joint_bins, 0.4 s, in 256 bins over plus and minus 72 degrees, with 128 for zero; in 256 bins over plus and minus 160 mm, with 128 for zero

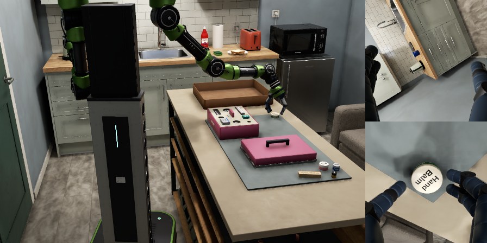R joints 65 38 47 -37 -66 -112, 293 -825 46, 0 0 -100, 55 84 0, 57, tips 0 -37 145, 12 36 147, -12 36 147. L joints 26 -3 142 0 -109 -48, 500 350 307, 89 -10 -45, -36 45 -81, 126, tips 0 75 145, 12 -74 147, -12 -74 147. Torso joints 747. Base. Camera -1789 -431 827, 92 7 -38, 6 -100 -2

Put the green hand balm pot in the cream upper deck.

128 129 124 127 131 130 93 128 132 128 128 124 128 128 124 128 128 128 128 128 128 128 255 128 128 128 128 128 128 128 128 128 128 128 128 128
